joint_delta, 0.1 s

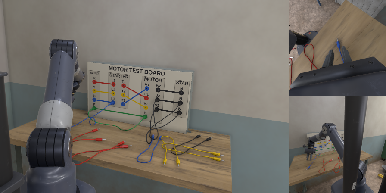R joints -27 49 60 26 87 -124, 471 317 93, -42 28 -87, 56 83 0, 28. Torso joints 392. Base. Camera -459 -458 503, 92 30 -25, 32 -94 5

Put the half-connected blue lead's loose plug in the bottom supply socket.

R492502524504472500500 B500500500
